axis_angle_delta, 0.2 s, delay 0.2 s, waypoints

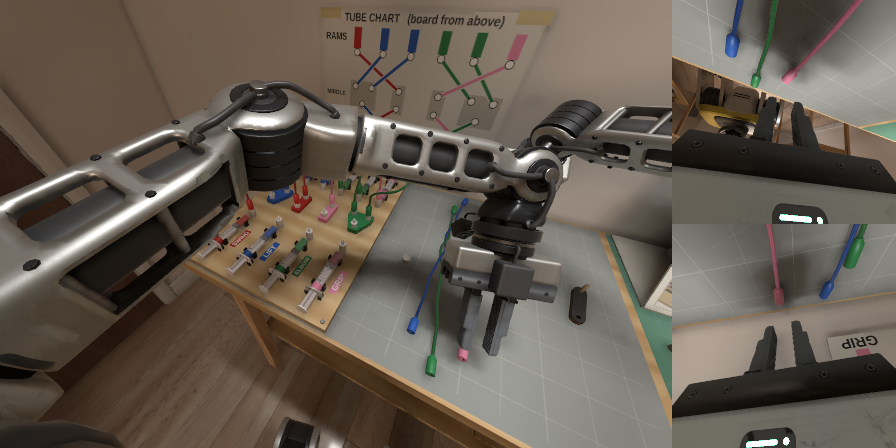R 640 -250 65, 53 -12 -84, 19 98 -2, 21. L 285 -132 57, -58 1 -82, 1 -100 -2, 21. Base. Head 13 43. Camera 121 18 379, 71 16 -68, 22 -98 0

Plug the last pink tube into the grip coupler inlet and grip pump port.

right position: 0.0 -0.1 -0.5; rotation: 0.57 -0.82 -0.02 1.4
left position: 0.0 0.0 0.0; rotation: -0.89 0.08 -0.45 0.5
base: 0.0 0.0 0.0
head: -0.6 -0.3
